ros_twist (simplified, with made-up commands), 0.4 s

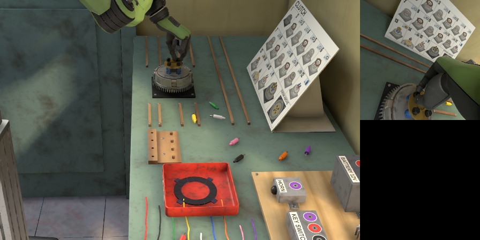R 382 -537 106, -6 0 -100, -20 -98 1, 0, tips 12 36 124, 16 56 125, 7 44 64, -10 42 56. Base. Camera -1148 -604 814, 85 3 -53, 5 -100 3

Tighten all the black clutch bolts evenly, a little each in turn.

twist: {linear: {x: 0.001, y: 0.001, z: 0.010}, angular: {x: -0.01, y: 0.03, z: 0.15}}
gripper: {position: 0.001}
thumb: {thumb_x: -0.021, thumb_y: -0.047, thumb_z: 0.016}
index: {index_x: -0.009, index_y: 0.045, index_z: 0.018}
middle: {middle_x: 0.000, middle_y: -0.002, middle_z: 0.003}
ring: {ring_x: 0.000, ring_y: 0.000, ring_z: 0.003}
cmd_vel: {linear: {x: 0.000, y: 0.000}, angular: {z: 0.000}}
